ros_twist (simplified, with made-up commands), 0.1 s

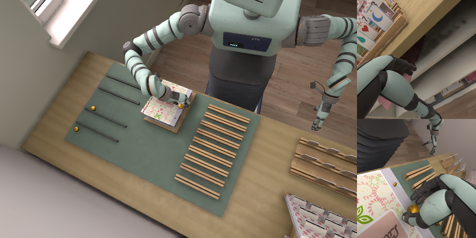R 408 -219 854, -3 1 -100, -13 99 1, 27, tips 13 20 104, 18 58 105, 4 60 105. L 287 384 720, -1 0 -100, -100 0 1, 81, tips 13 10 103, 18 -89 104, 3 -90 105. Base. Camera 837 -8 1832, -34 -19 -92, -26 96 -10

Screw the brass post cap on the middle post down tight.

right_twist: {linear: {x: 0.021, y: 0.000, z: 0.004}, angular: {x: -0.07, y: -0.02, z: 1.09}}
right_gripper: {position: 0.027}
right_thumb: {thumb_x: 0.000, thumb_y: 0.000, thumb_z: 0.000}
right_index: {index_x: 0.000, index_y: 0.000, index_z: 0.000}
right_middle: {middle_x: 0.000, middle_y: 0.000, middle_z: 0.000}
left_twist: {linear: {x: 0.000, y: 0.000, z: 0.000}, angular: {x: 0.00, y: 0.00, z: 0.00}}
left_gripper: {position: 0.081}
left_thumb: {thumb_x: 0.000, thumb_y: 0.000, thumb_z: 0.000}
left_index: {index_x: 0.000, index_y: 0.000, index_z: 0.000}
left_middle: {middle_x: 0.000, middle_y: 0.000, middle_z: 0.000}
cmd_vel: {linear: {x: 0.000, y: 0.000}, angular: {z: 0.00}}
